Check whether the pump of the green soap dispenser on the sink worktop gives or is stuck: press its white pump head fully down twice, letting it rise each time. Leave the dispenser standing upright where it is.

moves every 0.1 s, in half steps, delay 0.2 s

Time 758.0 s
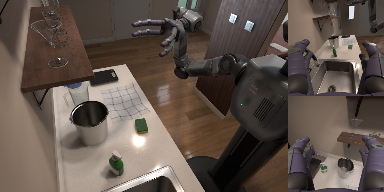C542 R508577424423507436436491576151t522413676i522587676m478587676r478413676e576667511 L552633282441507581580517557151t522588676i522412676m478412676r478588676e676674277

hold
Rt500509504i500496502m500496502r500504502
Rt500544512i500478508m500478508r500522508
Rt500581508i500451512m500451512r500549512
Rt500605487i500441509m500441509r500559509
Rt500589471i500446503m500446503r500554503
Rt500551476i500467499m500467499r500533499
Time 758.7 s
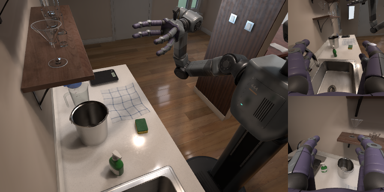C542 R508577424423507436436491576063t522475688i522557686m478557686r478443686e576667511 L552633282441507581580517557151t522588676i522412676m478412676r478588676e676674277

Rt500525484i500489500m500492500r500508500
Rt498520485i500480497m500498499r500502499
Rt492506493i500465486m500494490r500506490
Rt487488501i500468469m500490469r500510469
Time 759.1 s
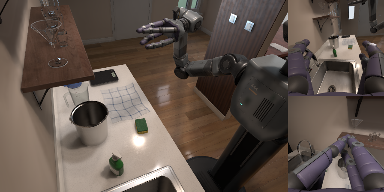C542 R508577424423507436436491576000t522528672i522540689m478518688r478482688e576667511 L552633282441507581580517557151t522588676i522412676m478412676r478588676e676674277

Rt482473503i500478448m500498450r500502450
Rt486477503i500480451m500505455r500495455
Rt495488500i500493467
Rt496493499i500505493m500505494r500495494
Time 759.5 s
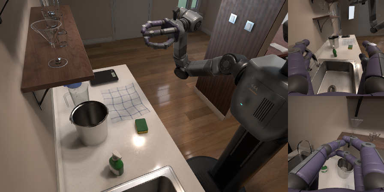C542 R508577424423507436436491576000t505509675i522513652m478508648r478492648e576667511 L552633282441507581580517557151t522588676i522412676m478412676r478588676e676674277

Rt498496500i500504497m500502497r500498497
Ri500502497
R500510493500502497500t499497502i500500496
R498524482500504493500t499500501i500499498
